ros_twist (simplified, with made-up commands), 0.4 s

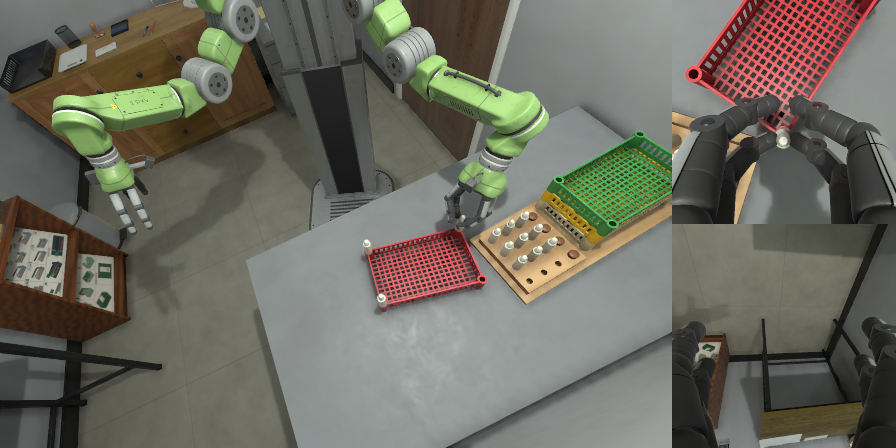R 468 -455 232, 25 -16 -96, 85 51 13, 126, tips 18 -74 147, 18 74 147, -18 74 147, -18 -74 147. L 501 358 121, 35 -35 -87, -71 -70 0, 7, tips 18 11 146, 18 -11 147, -18 -12 147, -18 12 147. Base. Camera 882 189 807, -49 -17 -86, -2 98 -18

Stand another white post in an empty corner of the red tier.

right_twist: {linear: {x: 0.001, y: 0.000, z: 0.000}, angular: {x: 0.00, y: 0.00, z: 0.00}}
right_gripper: {position: 0.126}
right_thumb: {thumb_x: 0.000, thumb_y: 0.000, thumb_z: 0.000}
right_index: {index_x: 0.000, index_y: 0.000, index_z: 0.000}
right_middle: {middle_x: 0.000, middle_y: 0.000, middle_z: 0.000}
right_ring: {ring_x: 0.000, ring_y: 0.000, ring_z: 0.000}
left_twist: {linear: {x: 0.000, y: 0.001, z: 0.006}, angular: {x: 0.00, y: 0.00, z: 0.00}}
left_gripper: {position: 0.026}
left_thumb: {thumb_x: 0.000, thumb_y: 0.023, thumb_z: 0.000}
left_index: {index_x: 0.000, index_y: -0.024, index_z: 0.000}
left_middle: {middle_x: 0.000, middle_y: -0.036, middle_z: 0.000}
left_ring: {ring_x: 0.000, ring_y: 0.037, ring_z: 0.000}
cmd_vel: {linear: {x: 0.000, y: 0.000}, angular: {z: 0.000}}
